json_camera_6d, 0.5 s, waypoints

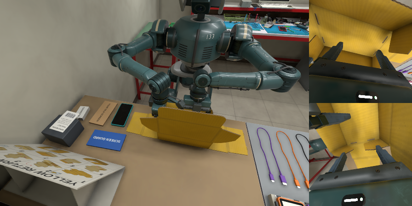R 29 57 661, 5 60 80, -23 78 -58, 89. L 178 83 673, -4 86 50, 98 12 -14, 100. Base. Camera 606, -2 -71 -71
{"right": {"position": [0.029, 0.057, 0.661], "rotation": [0.971, 0.154, -0.183, -0.233, 0.783, -0.577], "gripper": 0.089}, "left": {"position": [0.178, 0.083, 0.673], "rotation": [0.178, -0.491, 0.853, 0.983, 0.122, -0.135], "gripper": 0.100}, "base": [0.000, 0.000, 0.000]}

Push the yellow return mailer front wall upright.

{"right": {"position": [0.029, 0.068, 0.674], "rotation": [0.972, 0.152, -0.177, -0.225, 0.813, -0.537], "gripper": 0.090}, "left": {"position": [0.192, -0.012, 0.733], "rotation": [0.178, -0.496, 0.850, 0.983, 0.121, -0.136], "gripper": 0.100}, "base": [0.000, 0.000, 0.000]}
